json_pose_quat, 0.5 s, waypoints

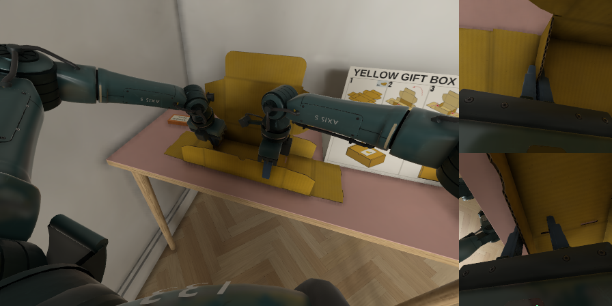R 499 83 47, 4 -1 -100, 100 3 4, 38. L 568 291 33, 41 -2 -91, -6 -100 0, 2. Base. Head 24 41. Camera 105 34 435, 69 30 -65, 40 -92 0
{"right": {"position": [0.499, 0.083, 0.047], "rotation": [0.017, 0.695, 0.719, 0.012], "gripper": 0.038}, "left": {"position": [0.568, 0.291, 0.033], "rotation": [0.006, 0.978, -0.030, 0.208], "gripper": 0.002}, "base": [0.000, 0.000, 0.000], "head": [0.411, 0.714]}

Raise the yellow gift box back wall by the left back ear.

{"right": {"position": [0.473, 0.067, 0.069], "rotation": [0.028, 0.695, 0.718, 0.025], "gripper": 0.000}, "left": {"position": [0.566, 0.291, 0.022], "rotation": [0.005, 0.981, -0.030, 0.189], "gripper": 0.000}, "base": [0.001, 0.000, -0.001]}
